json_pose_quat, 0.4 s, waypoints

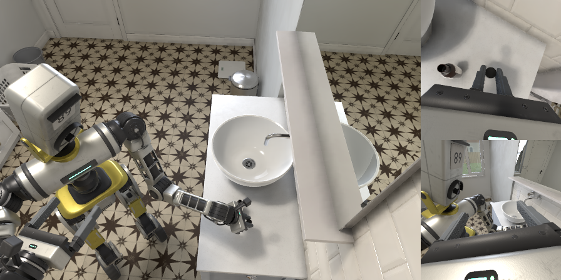R 337 -49 626, -51 85 -14, 82 53 20, 110. L 515 412 107, 31 54 -79, 87 -49 1, 23. Camera 731 10 1215, -46 40 -79, 66 75 0
{"right": {"position": [0.337, -0.049, 0.626], "rotation": [0.535, -0.302, -0.692, -0.379], "gripper": 0.110}, "left": {"position": [0.515, 0.412, 0.107], "rotation": [0.163, -0.815, -0.478, -0.284], "gripper": 0.023}}

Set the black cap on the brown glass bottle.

{"right": {"position": [0.336, -0.049, 0.626]}, "left": {"position": [0.461, 0.435, 0.129], "rotation": [0.173, -0.801, -0.501, -0.279], "gripper": 0.015}}
